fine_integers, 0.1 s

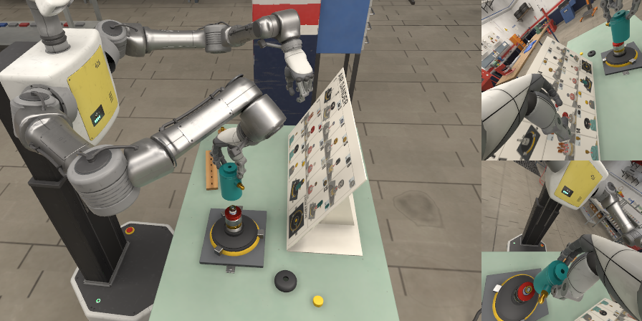R 571 -209 244, 0 0 -100, -79 61 0, 51, tips 13 18 134, 26 84 135, 7 84 135, -11 47 60. L 731 139 254, 0 0 -100, -54 84 0, 15, tips 16 -29 122, 18 -72 124, 7 -47 80, -11 -44 71. Base. Camera 729 -917 910, -13 74 -66, 99 14 -4
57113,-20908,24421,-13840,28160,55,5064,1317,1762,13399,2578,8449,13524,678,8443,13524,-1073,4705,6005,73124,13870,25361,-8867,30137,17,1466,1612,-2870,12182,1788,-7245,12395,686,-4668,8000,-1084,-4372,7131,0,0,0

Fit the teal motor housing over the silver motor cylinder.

57502,-23890,24509,-12899,28644,23,3597,1317,3764,12999,2454,7405,13452,667,7406,13300,-1072,4713,6007,73110,13852,25412,-8870,30138,4,1439,1624,-2862,12185,1785,-7237,12389,686,-4675,8016,-1086,-4388,7096,18,-15,-3
